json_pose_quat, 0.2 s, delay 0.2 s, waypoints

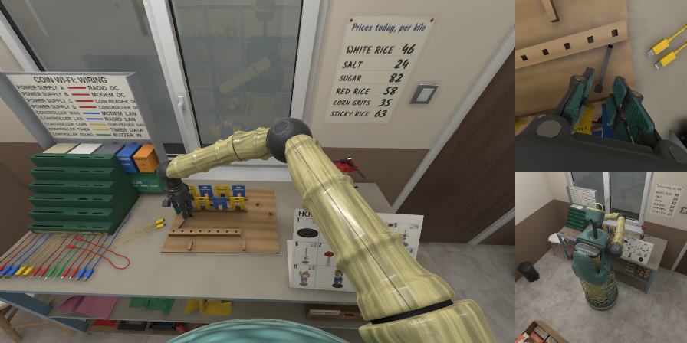R 687 345 88, 0 1 -100, 50 87 1, 30. Base. Camera 136 1 772, 78 1 -63, 1 -100 0
{"arm": {"position": [0.687, 0.345, 0.088], "rotation": [0.002, -0.259, -0.966, -0.004], "gripper": 0.030}, "base": [0.000, 0.000, 0.000]}

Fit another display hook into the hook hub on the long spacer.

{"arm": {"position": [0.687, 0.345, 0.056], "rotation": [0.003, -0.259, -0.966, -0.004]}}
